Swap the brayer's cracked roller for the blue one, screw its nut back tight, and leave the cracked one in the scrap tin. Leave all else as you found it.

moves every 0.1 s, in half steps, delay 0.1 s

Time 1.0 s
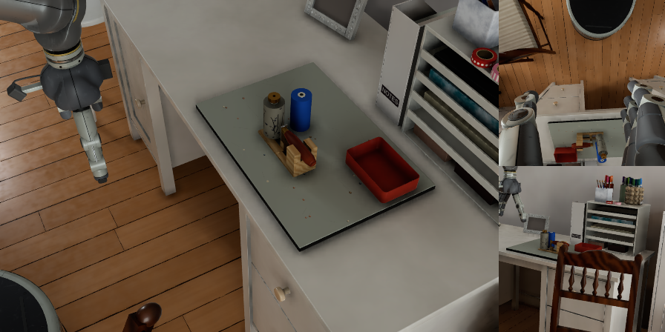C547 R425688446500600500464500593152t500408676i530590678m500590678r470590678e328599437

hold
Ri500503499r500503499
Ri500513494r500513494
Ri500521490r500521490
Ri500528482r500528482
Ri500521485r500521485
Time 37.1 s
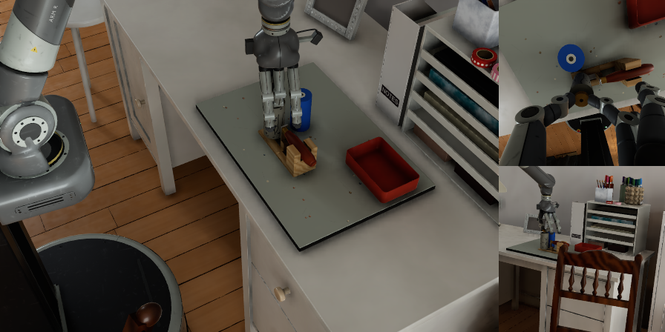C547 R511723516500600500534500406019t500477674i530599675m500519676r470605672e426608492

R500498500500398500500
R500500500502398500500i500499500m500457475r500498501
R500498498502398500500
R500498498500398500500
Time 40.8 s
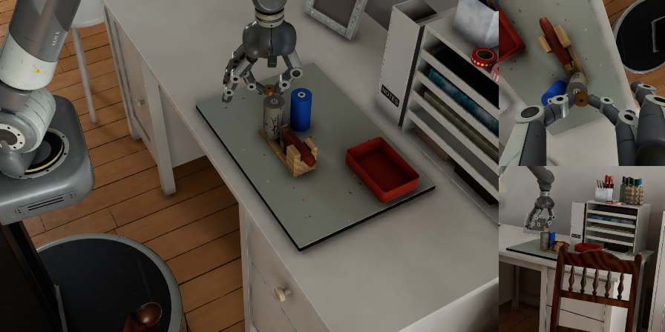C547 R506716513500600500400500509019t500477674i530594676m500519677r470595676e428606469

R462498479500548500500
R462502479500550502500
R462512479500550502500
R463526482500548500500
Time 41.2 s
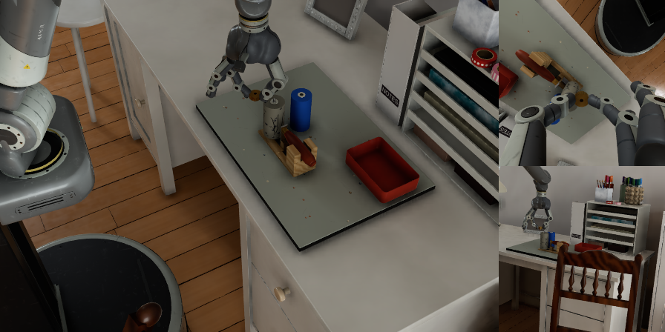C547 R498717509500600500411500546019t500477674i530594676m500519677r470595676e420602469

R472558486500536500500
R482586490500524502500
R491600494500512502500
R497596497
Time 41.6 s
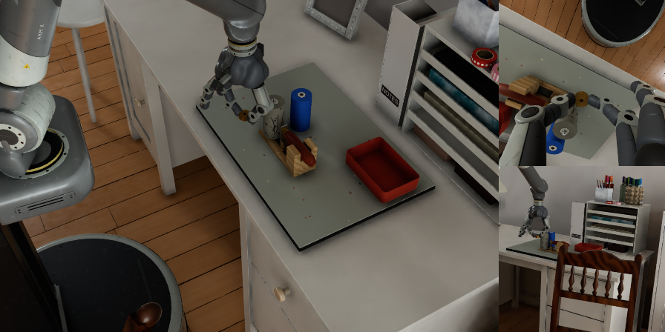C547 R494734506499600500423500563019t500477674i530594676m500519677r470595676e425604470

R500582502
R500566500
R500544500
R500528500
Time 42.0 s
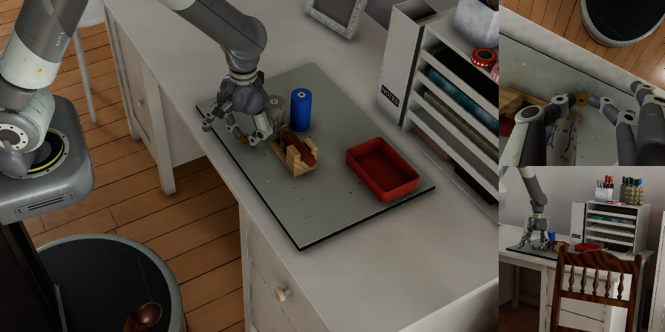C547 R493749506499600500422500563019t500477674i530594676m500519677r470595676e435609471

R500514500
hold
hold
Rt500515494m500476490
Rt500499500m500499500
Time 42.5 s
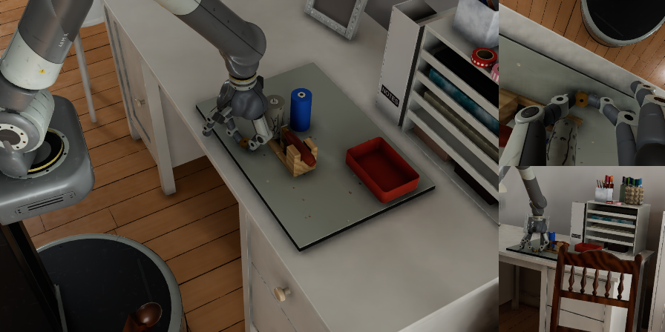C547 R493751506500600500422500563019t500478674i530594676m500520677r470595676e436610471

R500500500t500498500m500501500
Rt500497500m500502500
R500500500t500497500m500503500
R500496500t500492500i500509496m500509500r500508496
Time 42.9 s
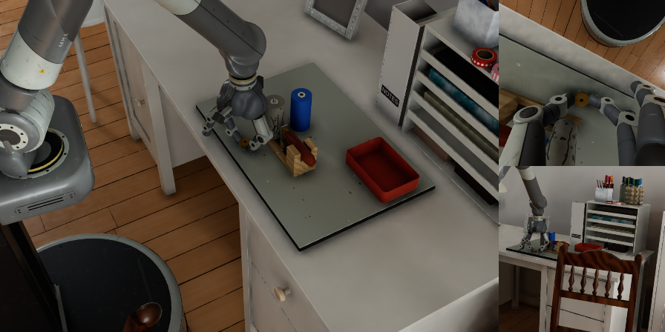C547 R493751507500600500422500563024t500475674i530594676m500522677r470595676e436610471

R500478500t500480501i500517491m500520500r500515492
R500454500t500483501i500517491m500518501r500522488
R500428500t500488501i500516489m500512501r500517489
R500410500i500514489r500514490
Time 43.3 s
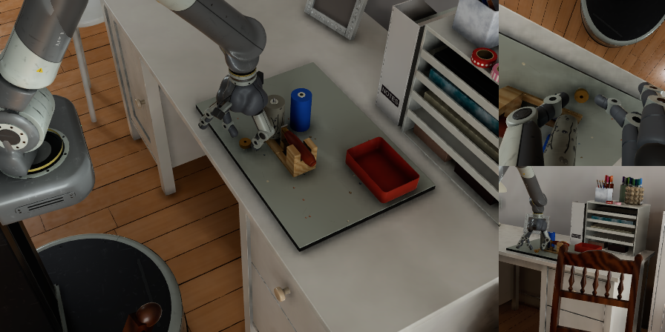C547 R493744506500600500422500563056t500459675i530610668m500539678r470613666e429606470

R502402500i500512490r500506495
R503408503500498500500r500508493
R522426513500492500500r500505496
R542446522500482500500r500504496
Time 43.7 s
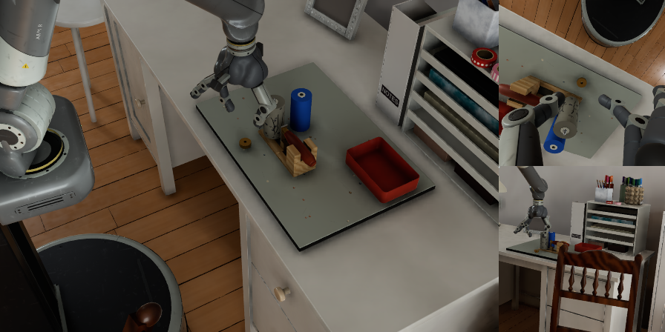C547 R494724507501600500421500562061t500457676i530623658m500541678r470622660e419602469

R562474532500474502500i500501499
R570492536500470502500r500502498
R559502532500474500500
R540502521500480498500
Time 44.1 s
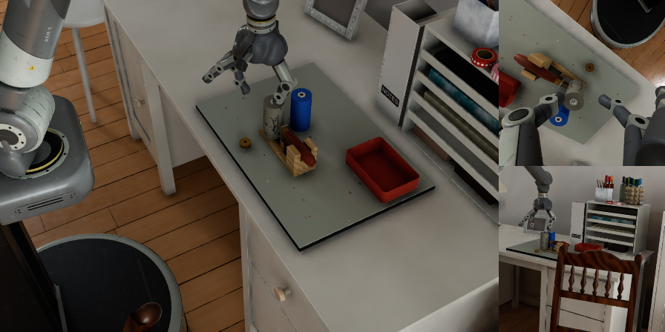C547 R507718514499600500411499545061t500457676i530624657m500541678r470625657e431607470

R520500511
hold
R500500500500500500500
hold
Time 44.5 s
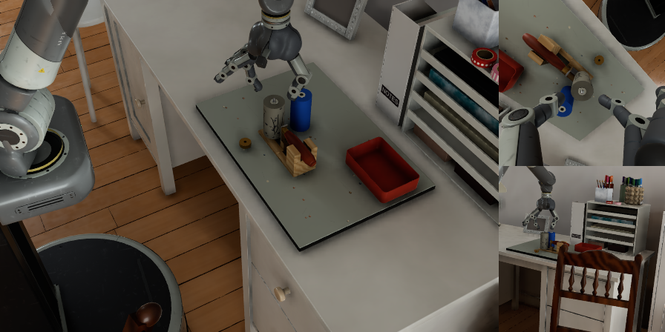C547 R511719516500600500408500539061t500457676i530624657m500541678r470625657e433608471

hold
R500514498
R500528498
R500538500
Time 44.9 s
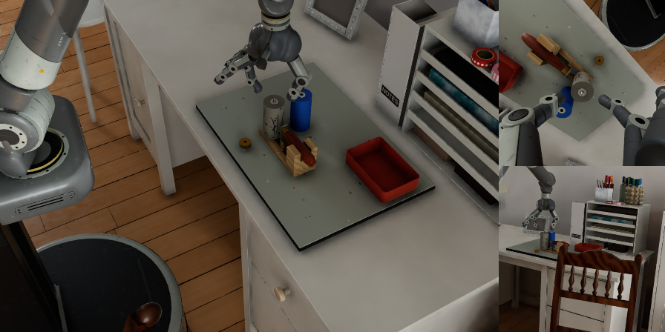C547 R511722516500600500408500539061t500457676i530624657m500541678r470625657e435609471

R500540502t500504500m500496500
R498538500t500511500m500488500
R498528500t500508499i500498502m500487498r500497502
R500514500t500502500i500501500m500498500r500499500
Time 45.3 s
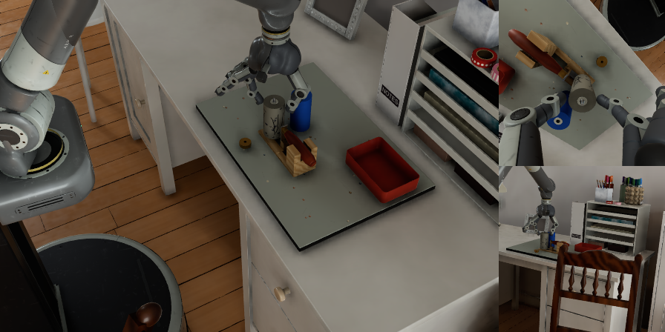C547 R511729516500600500408500539046t500463676i530624657m500533678r470624657e438611471

Rt500501500m500498500
R500502500t500514497i500497503m500479494r500498502
Rt500527491i500493506m500460484r500497503
Rt500534487i500493506m500451476r500494505
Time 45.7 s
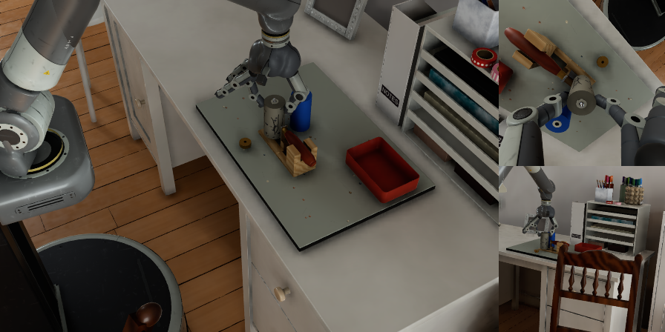C547 R511730516500600500408500539042t500465675i530622659m500531678r470622659e438611471

Ri500492506m500453477r500492506
Rt500532488i500492506r500492506
Rt500531489i500492506m500454478r500492506
R500498500t500530489i500492505r500492505
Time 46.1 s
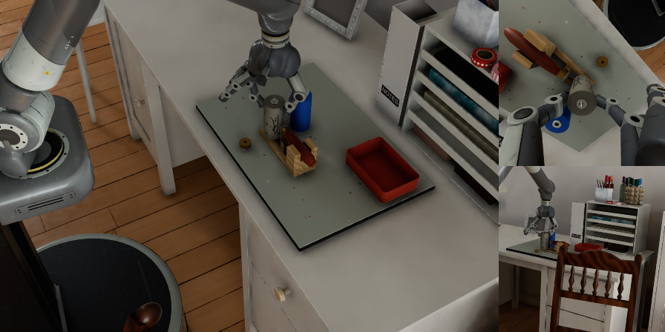C547 R511730516500600500408500539041t500466675i530613666m500531677r470613665e438611471

R500496500i500492505m500455479r500492505
Ri500492505r500492505
Rt500529490i500492505m500455480r500492504
Ri500492504r500492504
